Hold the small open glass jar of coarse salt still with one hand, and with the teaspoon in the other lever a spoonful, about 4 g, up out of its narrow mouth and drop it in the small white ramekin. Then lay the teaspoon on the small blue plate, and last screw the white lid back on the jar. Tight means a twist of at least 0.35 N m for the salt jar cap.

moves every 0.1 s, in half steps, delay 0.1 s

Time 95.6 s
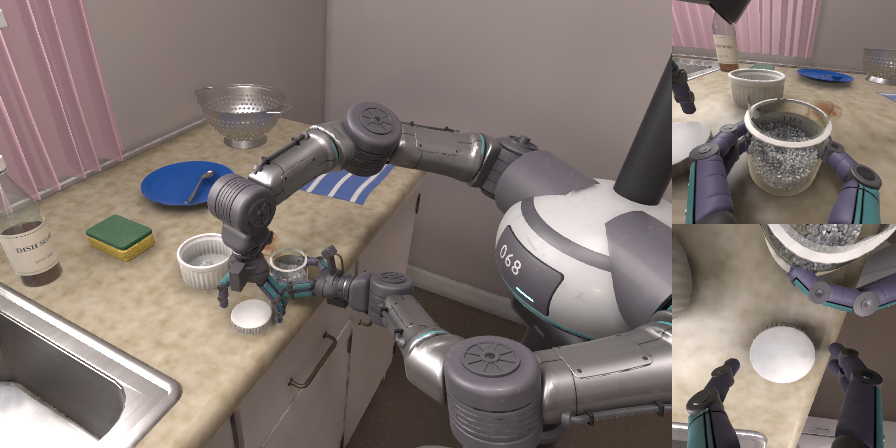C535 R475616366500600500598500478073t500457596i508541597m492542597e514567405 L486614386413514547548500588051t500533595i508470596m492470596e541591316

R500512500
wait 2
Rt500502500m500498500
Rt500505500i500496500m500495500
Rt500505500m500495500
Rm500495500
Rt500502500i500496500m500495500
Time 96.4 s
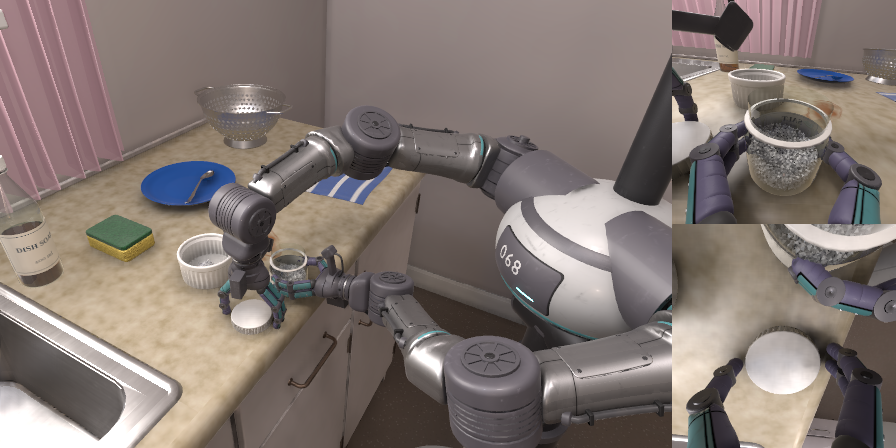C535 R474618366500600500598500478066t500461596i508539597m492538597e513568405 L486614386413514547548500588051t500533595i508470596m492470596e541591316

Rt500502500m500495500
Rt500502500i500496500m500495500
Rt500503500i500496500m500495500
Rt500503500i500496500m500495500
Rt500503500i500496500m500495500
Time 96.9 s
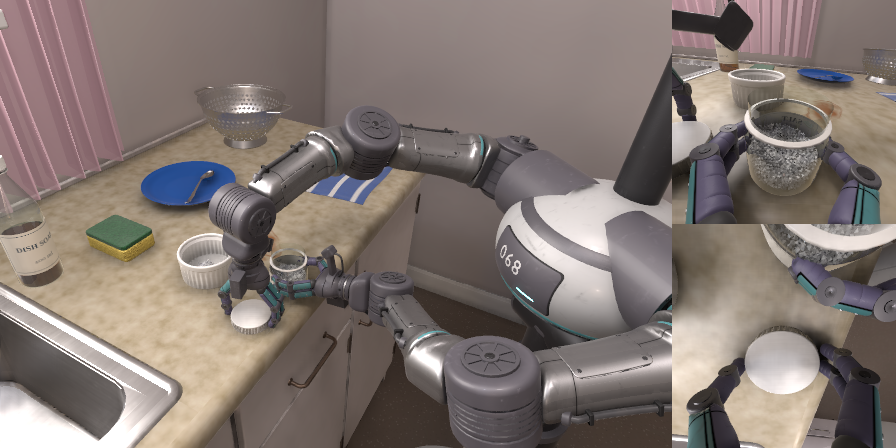C535 R474618366500600500598500478056t500465596i508533597m492531597e513568405 L486614386413514547548500588051t500533595i508470596m492470596e541591316

Rt500499500i500496500m500499500
Ri500496500
Ri500496500
Ri500496500
Rt500507500i500498500m500497500
Rt500516499i500492499m500490499
R502500499t500524497i500485498m500484498
Rt500524496i500482496m500482497
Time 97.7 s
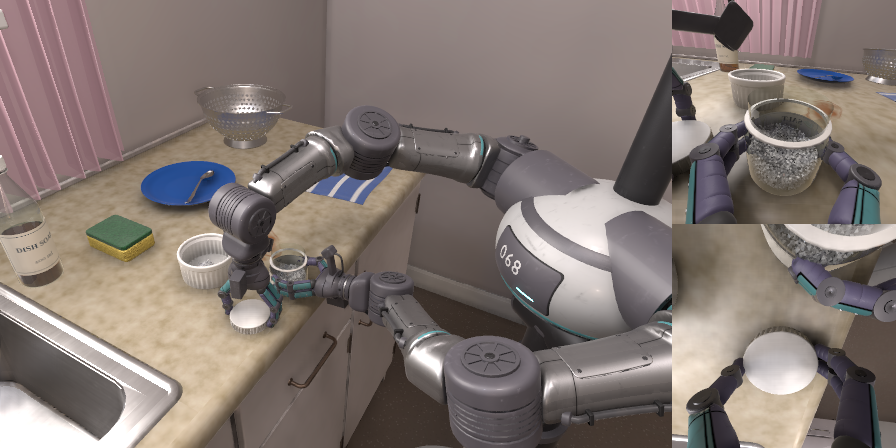C535 R474618366500600500598500478052t500466596i508529597m492529597e513568405 L486614386413514547548500588051t500533595i508470596m492470596e541591316

Rt500524496i500481496m500480497
Ri500481496
hold
hold
R500476500
R502452504
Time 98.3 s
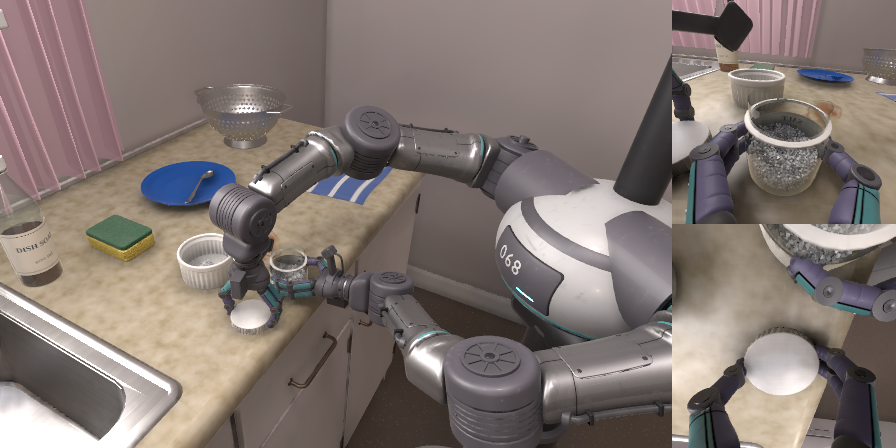C535 R474616366500600500598500478050t500467596i508528597m492529597e514567405 L486614386413514547548500588051t500533595i508470596m492470596e541591316

R510436518
R520430537
R532436558
R540452572
R541480574e519486590
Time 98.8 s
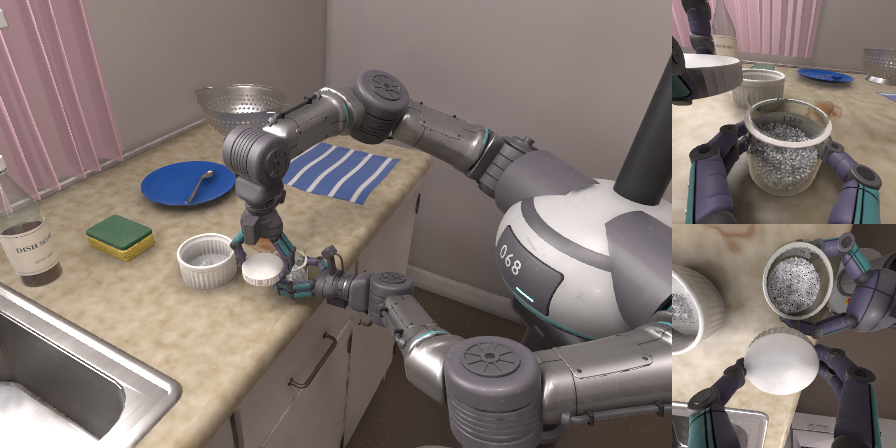C535 R481600378500600500598500478050t500467596i508528597m492529597e517556420 L486614386413514548548500588051t500532595i508470596m492470596e541591316

R537504565
R523508538
hold
hold
R500500500
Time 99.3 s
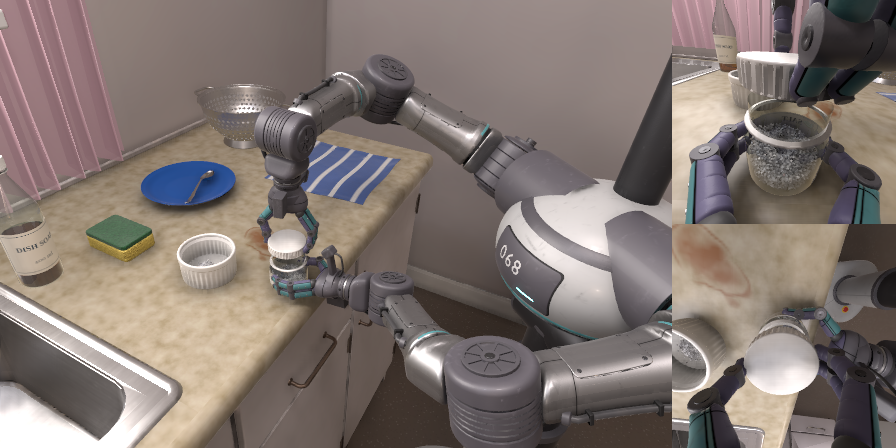C535 R486601387500600500598500478050t500467596i508528597m492529597e520556431 L486614386413514548548500588051t500533595i508470596m492470596e541591316

R500502500
R501508502
R501516502
R501516502
R501514502
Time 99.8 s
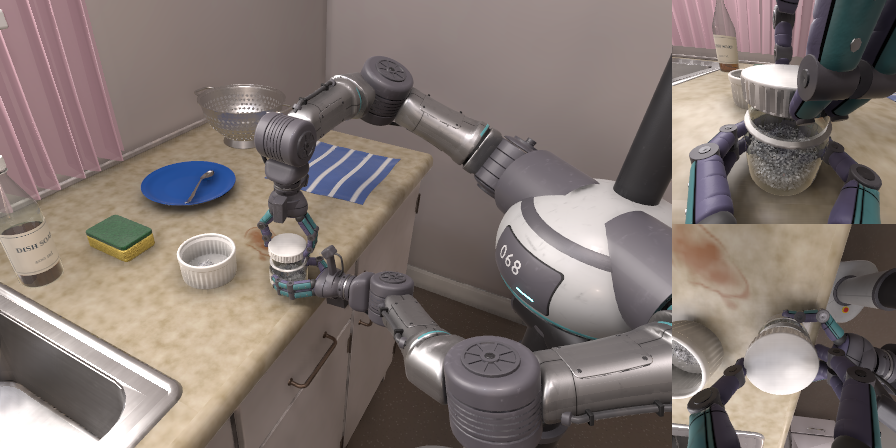C535 R486603387500600500597500478050t500467596i508528597m492529597e520557431 L486614386413514547548500588051t500533595i508470596m492470596e541591316

R501514502
R500514500500502500500
R500512500502520499500
R500512500502542499500
R499512498501568502500
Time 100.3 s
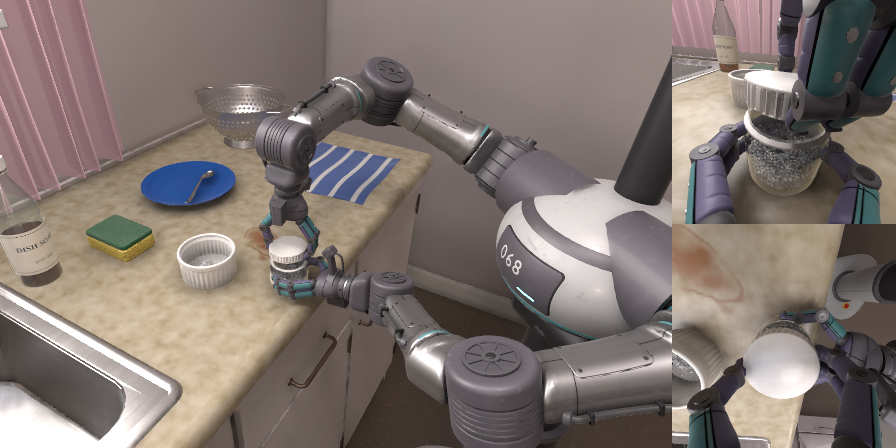C535 R486604387501600500593499463050t500467596i508528596m492529596e520557431 L486614386413514548548500588051t500532595i508470597m492470597e541591316

R498512496501590502500e500496496
R498508496503598501500e499496494
R497504499503600501500e501492493
R497502499500600500500
R497502499500600500500
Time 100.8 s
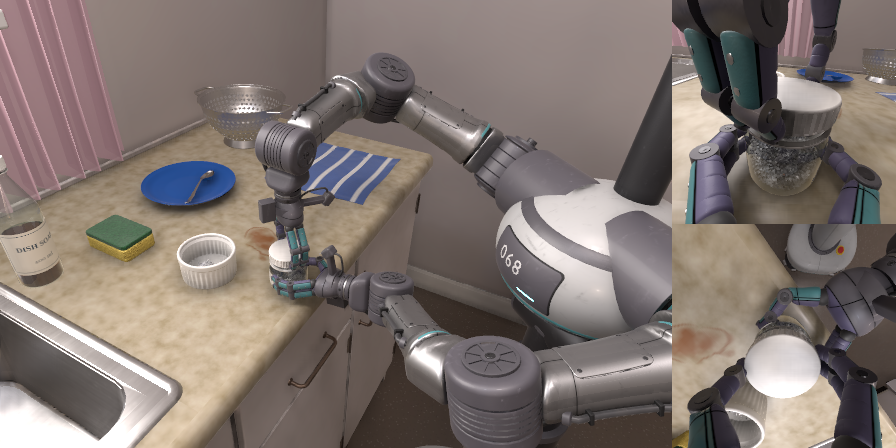C535 R486605387500600500530500405050t500467596i508528596m492529596e520555430 L486614386413514548548500588051t500532595i508470597m492470597e541591316

R497502499501600502500
R497502499501600502500e503490492
R498502501500600500500
R496502502500600500500
R496502502500598500500
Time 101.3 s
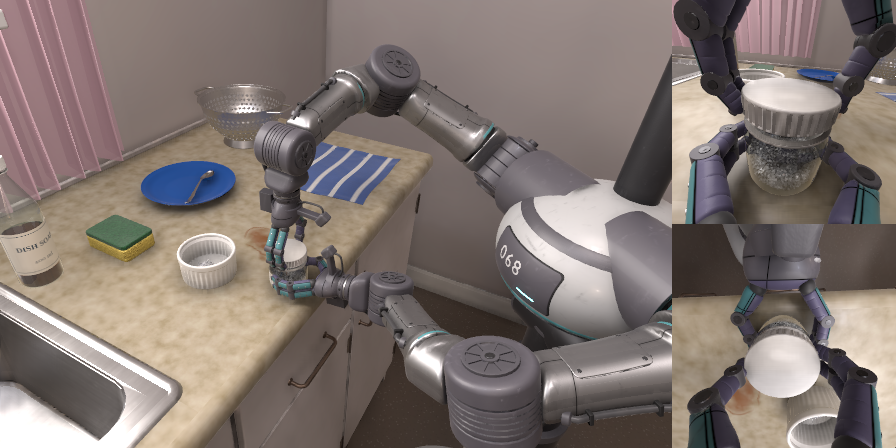C535 R486605386500600500441500419050t500467596i508528596m492529596e521551427 L486614386413514548548500588051t500532595i508470597m492470597e541591316

R498502501500598500500e502490490
R498502501502600499500
R496502502500600500500
R497500503500600500500
R499500503500600500500e504490489
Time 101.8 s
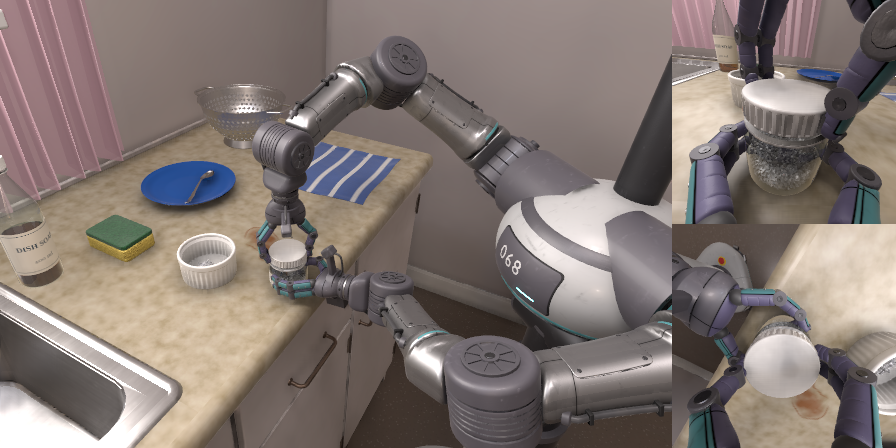C535 R485606387500600500400500498050t500467596i508528596m492529596e523547424 L486614386413514548548500588051t500532595i508470597m492470597e541591316

R499502503500600500500
R499502503500598500500
R499500503500598500500
R499500503500598500500
R502500504500598500500e507488486
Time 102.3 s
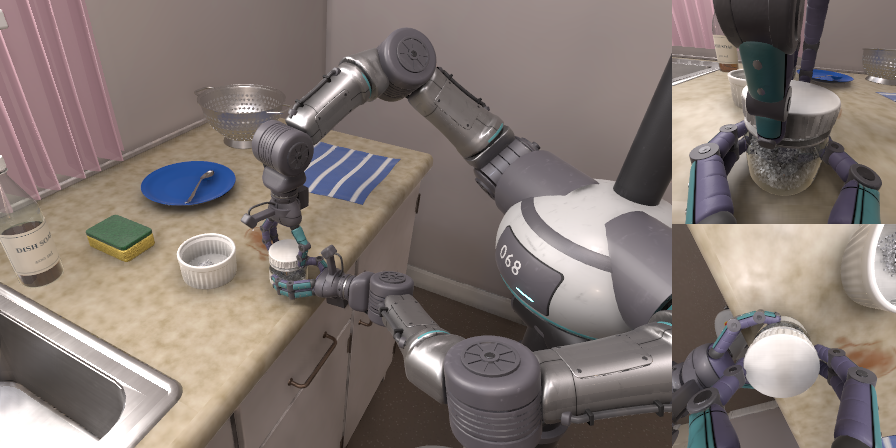C535 R485606387500600500439500579050t500467596i508528596m492529597e525543420 L486614386413514548548500588051t500532595i508470597m492470597e541591316

R502500504500600500500
R501500502500600500500
R501500502500594500500
R501500502500576500500
R501500502500556500500i500483498e502496490
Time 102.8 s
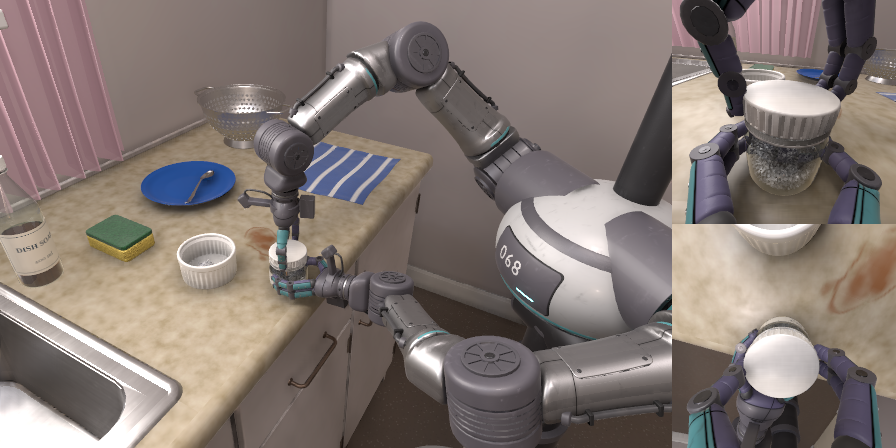C535 R485606388500600500515500599050t500467596i508528596m492529597e527540415 L486614386413514548548500588051t500532595i508470597m492470597e541591316

R502500499500530500500
R500500500500510500500
hold
hold
hold
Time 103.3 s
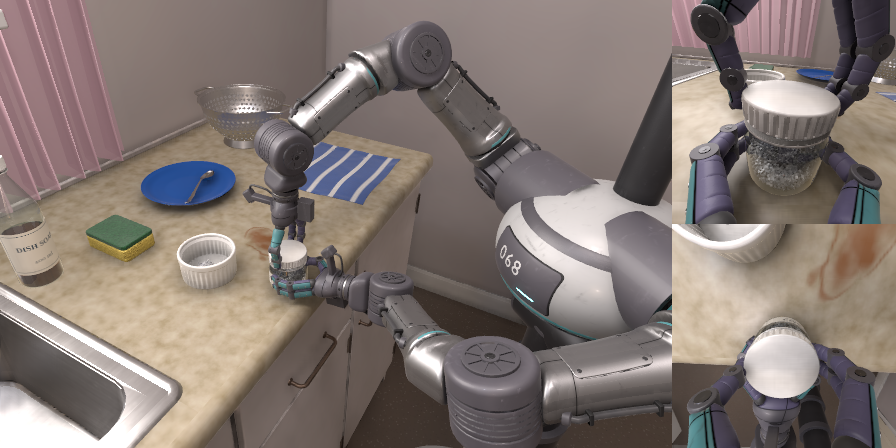C535 R485606388500600500533500594050t500467596i508528597m492529597e528539414 L486614386413514548548500587051t500532595i508470597m492470597e541591316

hold
R501500502500524500500
R503500501500548500500
R502500499500556500500
R500500500500552500500e511490469
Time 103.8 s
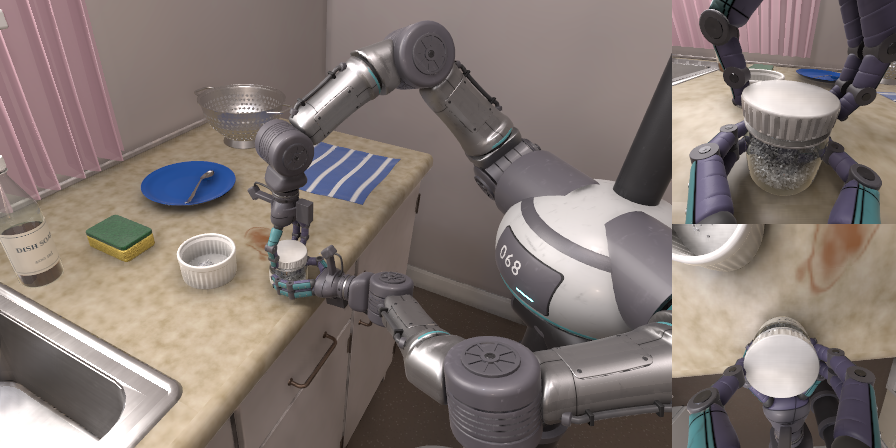C535 R485606388500600501557499582050t500467596i508528597m492529597e529538411 L486614386414514548549500587051t500532595i508470597m492470597e541591316

R500500500498534501500
hold
R501500502500506500500
hold
Rt500518498i500486499m500484498
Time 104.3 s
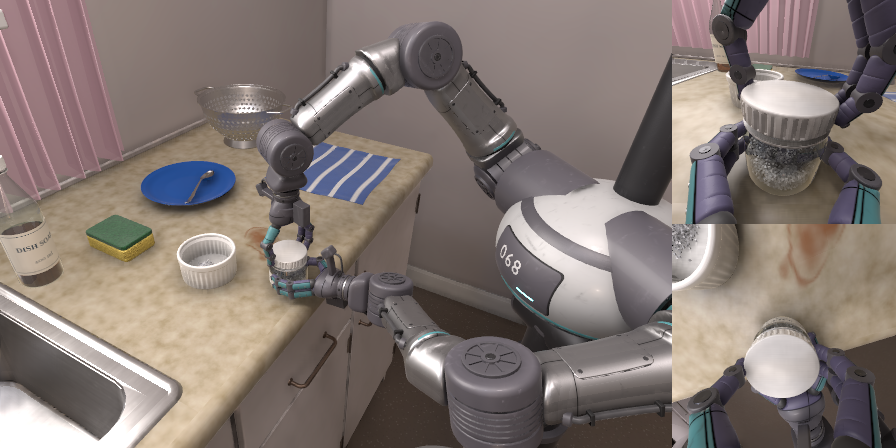C535 R485606388500600500568500573050t500467596i508528597m492530597e530537408 L486614386414514549550500587051t500532595i508469597m492469597e541591316

Rt500506500i500495500m500495500
R500498500t500499500i500501500m500501500e504498489
hold
Rm500501500
Rt500501500i500501500
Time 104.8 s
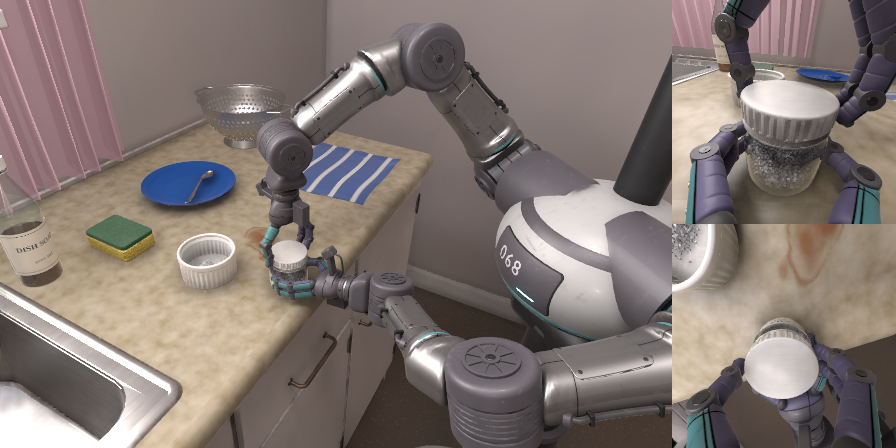C535 R485606388500600500569500572055t500464596i508529597m492531597e531537407 L486614386413514548548500587051t500532595i508469597m492469597e541591316

Rt500498500i500503500m500503500
Rt500494500i500509500m500506500
Rt500491500i500511500m500509500
Rt500494500
Rt500498500
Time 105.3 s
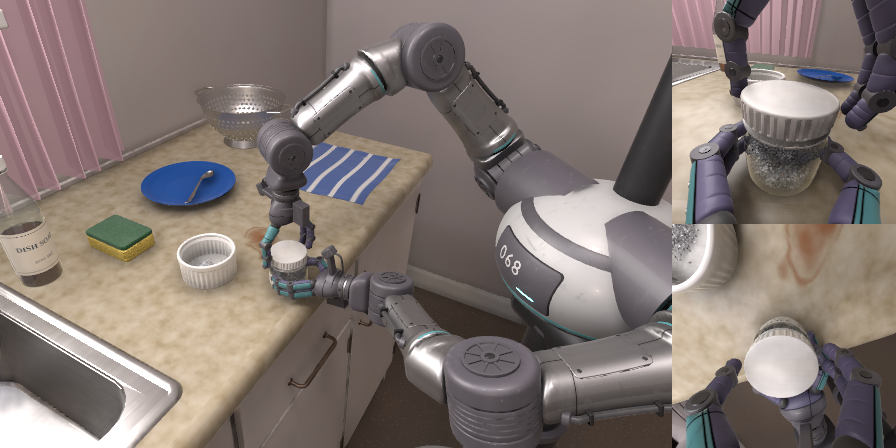C535 R485606388500600500569500572071t500457596i508539597m492539597e531537407 L486614386413514547548500588051t500532595i508469597m492469597e541591316

hold
Rt500501500
Rt500501500
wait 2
R501478502e511492495
R502456504498498501500t500499500i500502500m500502500e522482495 L500496500
R510448513495492504500t500495500i500506500m500506500 L500484500
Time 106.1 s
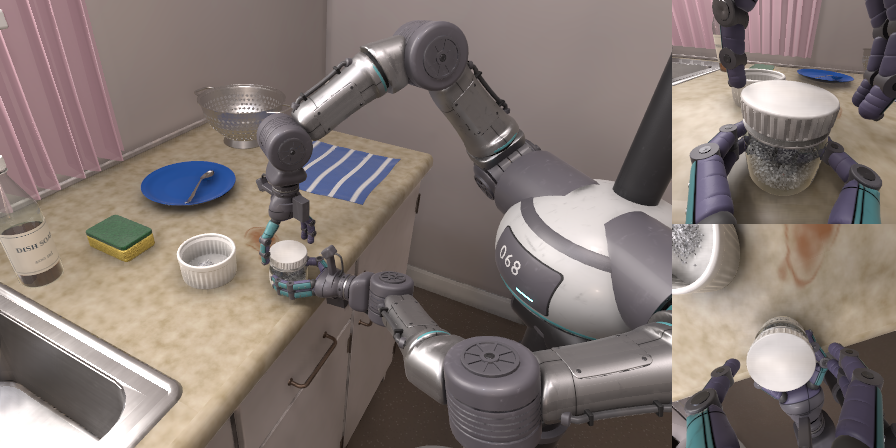C535 R485601388500600500569500573072t500458596i508541597m492541597e533535406 L486614386413514547548500588051t500532595i508469597m492469597e540591316

R516450528491486508500t500492500i500508500m500508500 L496472495
R523456543485480511500 L480472478500494500500
R528464551482476514500t500497500 L459480461500488500500
R532466554480474515500 L444490446500486500500
R533470551483474512500e551490572 L436496438500484500500
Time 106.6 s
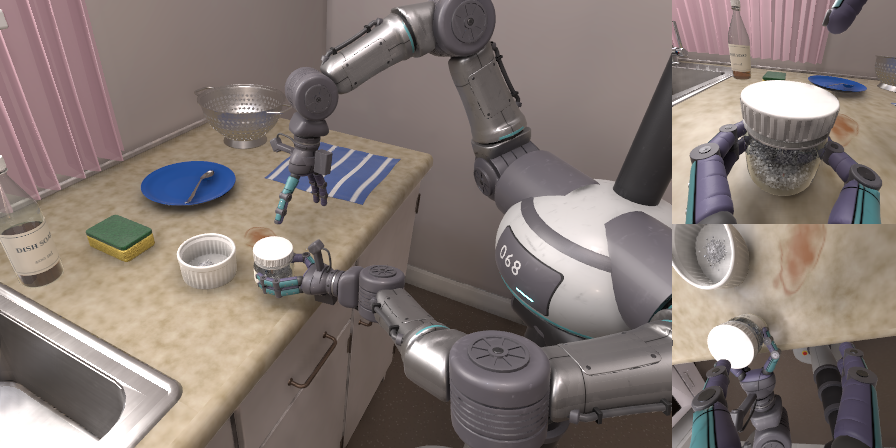C535 R491591398491599487555516582083t500450596i508549597m492549597e542529419 L479609380411514542543500590051t500532595i508469597m492469597e540587314

R533486540488478503500e543478488 L446498445500486500500
R518486527490486507500e537470408 L458498457500490500500
R505476522490490513500e526480415 L463500459500490500500
R503480518494490511500e515492459 L458500459500488500500
R505492511e507498486 L446498449500486500500
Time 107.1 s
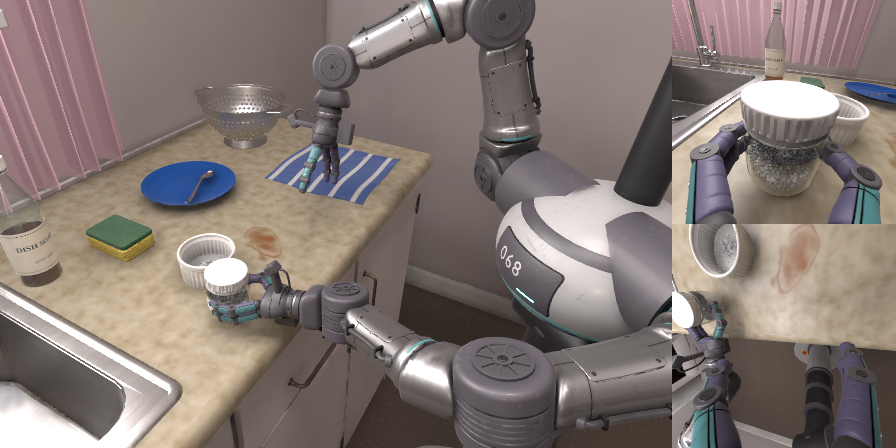C535 R496585407485595474539530587083t500450596i508549597m492549597e554523413 L464609365406515530531500595051t500532595i508469597m492469597e541587313

R501498502498498501500e501500497 L441504445501486502500
L452516453501488502500
L469524470500492500500
R503500501 L487524486
L498518496
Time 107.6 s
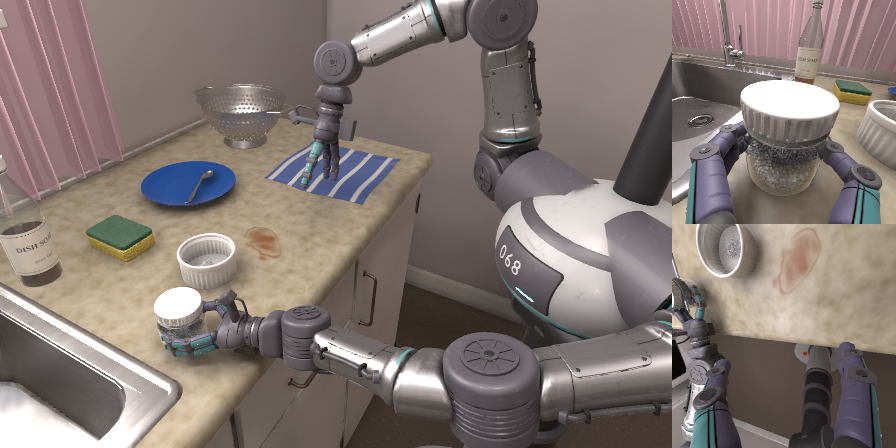C535 R496584407485595473538531587083t500450596i508549597m492549597e554523413 L453613355403514522522500598051t500532595i508469597m492469597e541592318

hold
R500500500
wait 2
Lt500475495i500522496m500522496
Lt500496500i500504500m500504500
Lt500501500i500499500m500499500
hold
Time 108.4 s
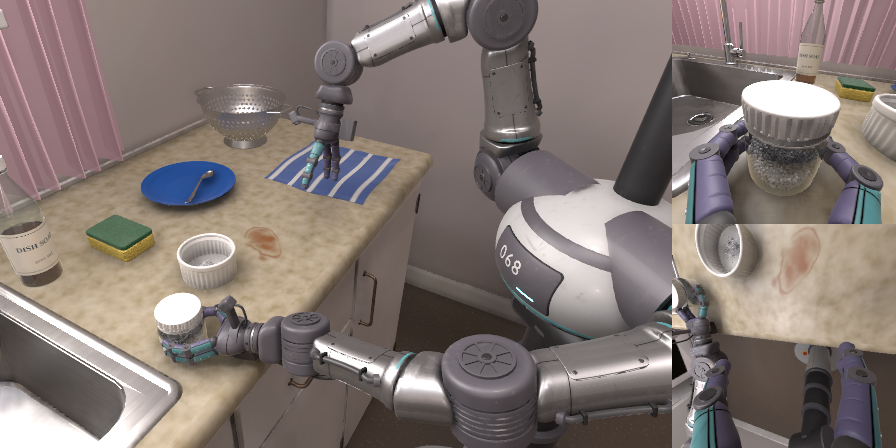C535 R496584407485595473538531587083t500450596i508549597m492549597e554523413 L454614355403514522522500598055t500535595i508468597m492468597e541592318

Lt500499500i500499500m500499500
Lt500499500i500499500m500499500
Lt500503500i500496500m500496500
Lt500507500i500493500m500493500
L500500500t500509500i500492500m500492500
Lt500505501i500495500m500495500
hold
